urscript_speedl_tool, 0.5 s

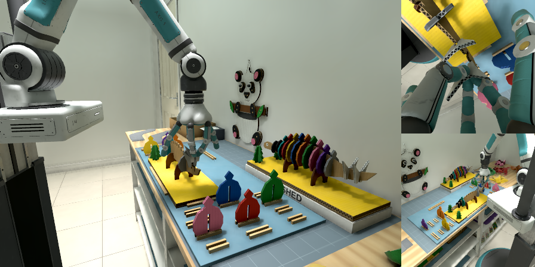R -19 205 641, 1 100 -1, 41 -2 -91, 2, tips 0 -9 146, 89 -29 145, 6 7 147, -5 7 146, -90 -30 144. Base. Camera 371, 0 22 97, 100 1 0

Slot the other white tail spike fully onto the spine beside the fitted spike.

speedl(in_tool([0.006, -0.015, 0.023, -0.01, -0.01, 0.00]), a=5)
rq_move(242)
set_thumb([0.000, 0.000, 0.000])
set_index([0.000, 0.000, 0.000])
set_middle([0.000, 0.000, 0.000])
set_ring([0.000, 0.000, 0.000])
set_little([0.000, 0.000, 0.000])
set_base([0.000, 0.000, 0.000])
